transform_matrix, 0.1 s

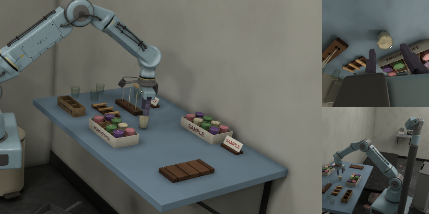R 649 53 81, 0 0 -100, -11 -99 0, 51. Base. Camera 20 -1760 806, 34 87 -35, 94 -32 11
matrix: 0.994 -0.109 -0.002 0.649 -0.109 -0.994 -0.004 0.053 -0.002 0.004 -1.000 0.081; gripper: 0.051
base: 0.000 0.000 0.000

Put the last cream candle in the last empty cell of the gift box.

matrix: 0.994 -0.109 -0.002 0.648 -0.109 -0.994 -0.004 0.053 -0.002 0.004 -1.000 0.071
